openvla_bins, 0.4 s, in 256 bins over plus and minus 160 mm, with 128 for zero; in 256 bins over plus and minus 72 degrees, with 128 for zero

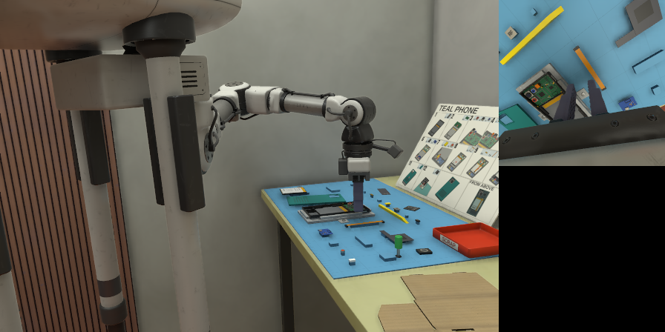R 263 93 948, 7 98 21, -22 22 -95, 21. Base. Camera 346, -6 -98 -20

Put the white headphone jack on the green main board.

104 144 54 131 180 139 49 128 128 128
